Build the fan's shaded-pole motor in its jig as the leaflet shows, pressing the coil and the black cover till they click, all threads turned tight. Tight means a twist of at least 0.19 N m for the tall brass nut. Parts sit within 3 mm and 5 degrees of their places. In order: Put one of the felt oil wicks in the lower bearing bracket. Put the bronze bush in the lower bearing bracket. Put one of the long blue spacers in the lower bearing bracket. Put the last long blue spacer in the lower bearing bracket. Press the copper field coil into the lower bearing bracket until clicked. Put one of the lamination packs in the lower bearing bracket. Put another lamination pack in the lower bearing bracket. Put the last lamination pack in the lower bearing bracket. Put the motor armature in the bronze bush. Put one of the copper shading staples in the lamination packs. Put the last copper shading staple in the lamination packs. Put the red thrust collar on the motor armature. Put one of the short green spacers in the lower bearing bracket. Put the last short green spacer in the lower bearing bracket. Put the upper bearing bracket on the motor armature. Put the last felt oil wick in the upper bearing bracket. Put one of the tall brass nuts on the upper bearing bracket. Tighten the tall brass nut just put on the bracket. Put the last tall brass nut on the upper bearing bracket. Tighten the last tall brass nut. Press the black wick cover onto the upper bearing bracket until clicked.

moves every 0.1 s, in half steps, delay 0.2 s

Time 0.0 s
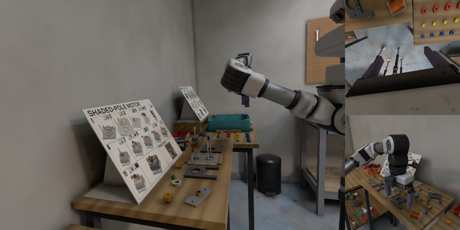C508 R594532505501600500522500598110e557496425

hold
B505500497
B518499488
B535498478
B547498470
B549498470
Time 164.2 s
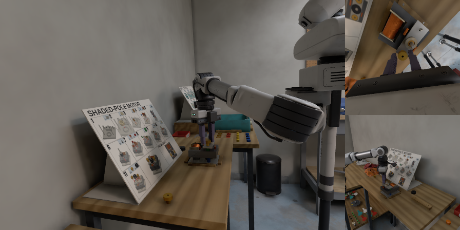C508 R531557434501600501578499563031e563518352

R500500500502386499500e524448500
R500500500502386499500
R500498500500386500500
R500500500500386500500e512470503
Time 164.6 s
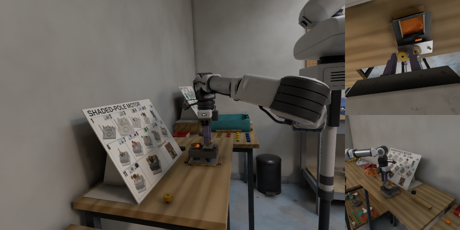C508 R531557434500600501511499599031e568508352

R500500500500386500500e508480503
R500500500502386499500e502498499
R500500500502386499500e503494501
R500500500502386499500e502500499
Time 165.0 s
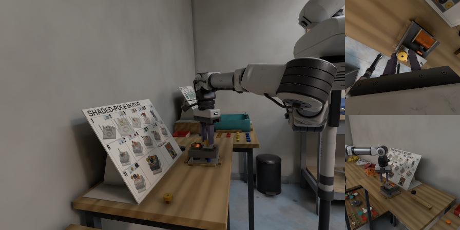C508 R531557434500600500438500578031e570503353

R500500500500386500500e503494501
R500500500500386500500e496508500
R500500500500386500500e501496502
R500500500502386499500e501504497
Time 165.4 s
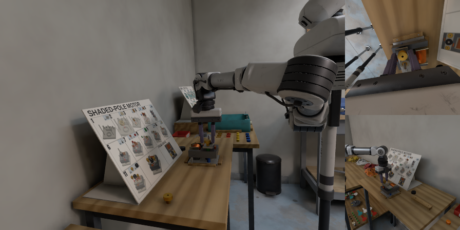C508 R531556434500600501401500512031e570503352

R500500500500386500500e502498499
R500500500500386500500e496508500
R500500500499386498500e501494502
R500500500502386499500e502500499
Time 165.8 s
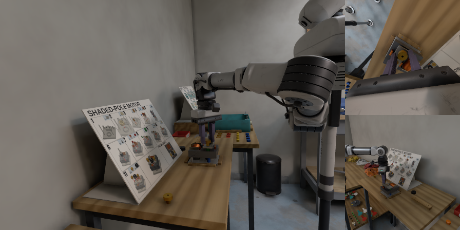C508 R531556434500600501421501438031e570503353

R500500500500386500500e497506499
R500500500500386500500e499504498
R500500500500386500500e500500500
R500500500500386500500e503494501
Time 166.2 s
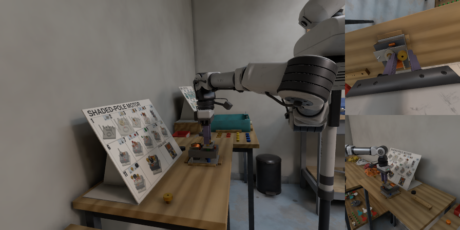C508 R531557434501600501497501400031e569503352

R500500500500386500500e500500500
R500500500500386500500e503494501
R500500500502386499500e497506499
R500500500502392499500e502498499
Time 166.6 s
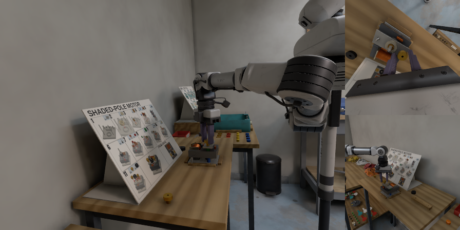C508 R531556434500600501561500421031e570503353

R500500500500428500500
hold
hold
R500500500500500500483
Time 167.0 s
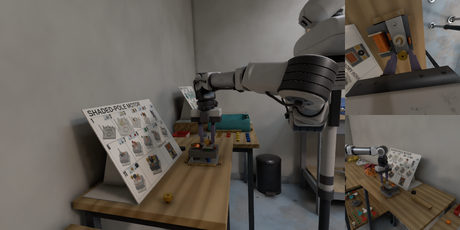C508 R531556434500600501596500471031e570501353

hold
hold
hold
hold
hold
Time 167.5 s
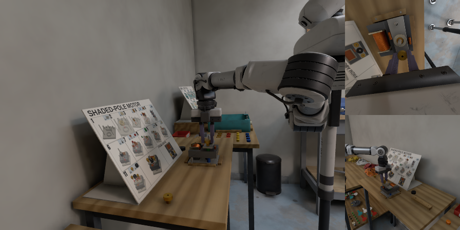C508 R531556434500600501596500471023e570501353

R500500500499508498500
R500500500500544500500
R500500500500584500500
R500500500500608500500e476554495
R500500500500612500500
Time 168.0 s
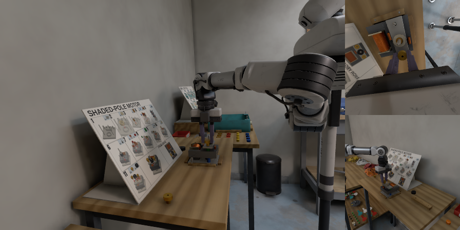C508 R531556434500600501589500454022e569505352

R500500500500614500500e486534498
R500500500500614500500e493518499
R500500500500614500500e496512500
R500500500500614500500e498504501
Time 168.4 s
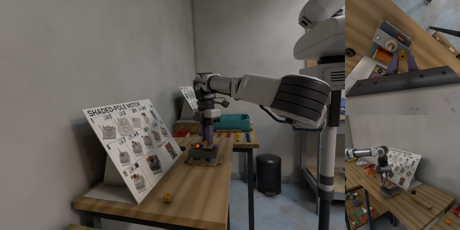C508 R531557434500600501531501405022e566512352

R500500500500614500500e500500500
R500500500500614500500e502496499
R500500500500614500500e498502501
R500500500500614500500e502496499
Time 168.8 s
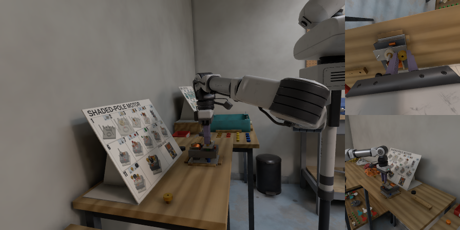C508 R531557434501600501446501416022e565513352

R500500500500616500500e498502501
R500500500501616502500e505494498
R500500500501614502500e500502500
R500500500501614502500e504496498
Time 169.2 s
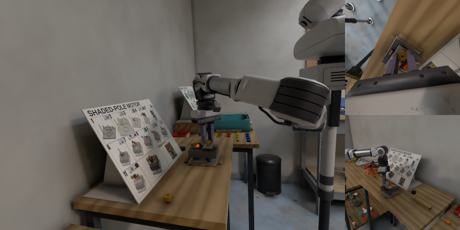C508 R531557434501600501405501469022e565513352

R499500498501614502500e500504500
R500500500499614503500e504494498
R499500498499614503500
R500500500501614502500e500502500
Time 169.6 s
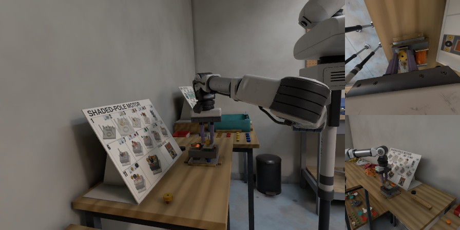C508 R531557434501600501411501545022e565513352

R500500500500614500500e496506502
R500498500500614500500e504488500
R500498500501614502500e500504500
R500498500501614502500e505492498
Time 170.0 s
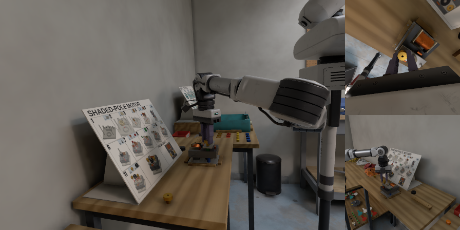C508 R531557434501600501468500595022e565513352

R500498500500616500500e497506499
R500498500500616500500
R500498500501614502500
R500498500501606502510
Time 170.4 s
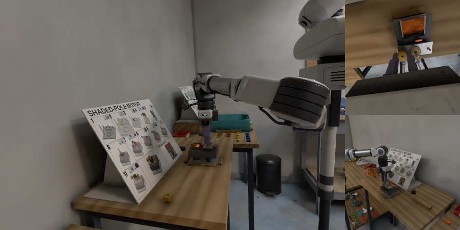C508 R531557434501600501545499589022e564515352

R500498500500570500509
R500498500500530500500
hold
hold
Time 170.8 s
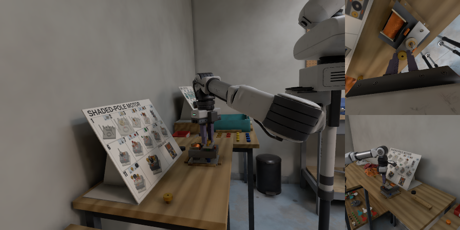C508 R531557434501600501587499548022e561522352

R500500500500500500500
hold
hold
R500500500500456500500e511476495
R500500500500412500500
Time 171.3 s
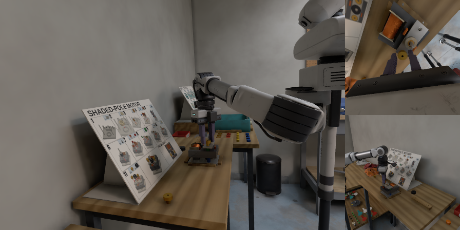C508 R531556434501600501588499548031e562522352

R500500500500388500500
R500500500500388500500
R500500500502386499500e524448500
R500500500502386499500
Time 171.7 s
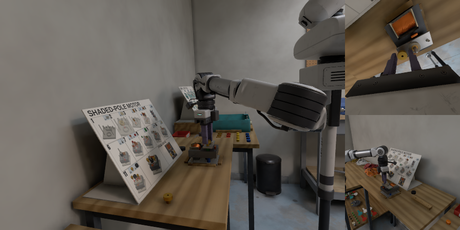C508 R531557434501600500531500595031e565513352

R500500500500386500500
R500500500500386500500e513468505
R500500500500386500500e508482503
R500500500502386499500e502498499
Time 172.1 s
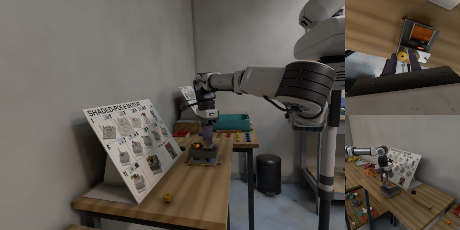C508 R531556434500600500463500593031e569504353

R500500500502386499500e503496501
R500500500502386499500e502500499
R499500498500386500500e503496501
R500500500500386500500e496508500
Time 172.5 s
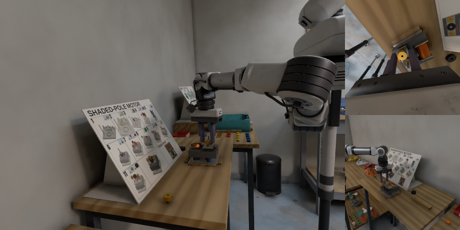C508 R531557434501600501408500540031e570503352

R500500500500386500500e501496502
R500500500502386499500e498504501
R499498498500386500500e500500500
R500500500500386500500e496508500
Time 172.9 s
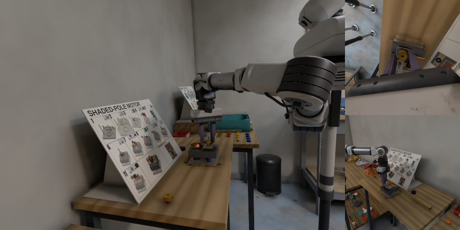C508 R531556434500600501407501464031e570503352

R500500500500386500500e503494501
R500500500502386499500e502500499
R500500500500386500500e497504499
R500500500500386500500e498502501
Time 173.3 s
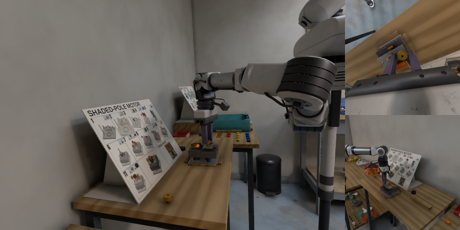C508 R531556434501600501469501405031e570503352

R500500500499386498500e498500501
R500500500502386499500e504494500
R500500500500386500500e500498500
R500500500500386500500e503494501
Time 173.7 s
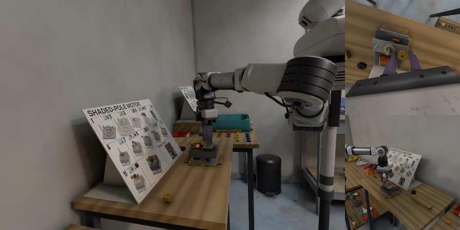C508 R531556434501600501536501407031e570503352

R501500502500386500500e496508500
R500500500500394500500e502498499
R500500500500430500500
R500500500500470500500
